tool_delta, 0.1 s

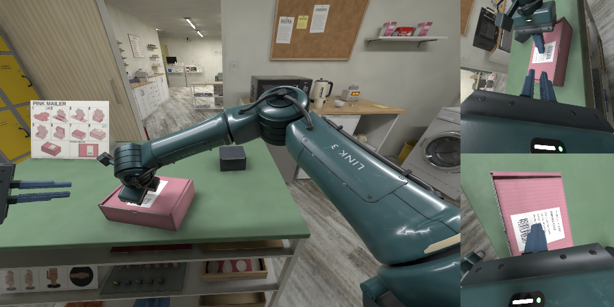R -268 347 347, -35 82 45, 14 -43 89, 0. L -393 261 264, 65 48 59, -10 82 -56, 12. Base. Head -18 31. Camera 1306, 0 52 85, 100 0 0

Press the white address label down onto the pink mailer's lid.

R501481499500500500501 L500500500500500500500 E501501
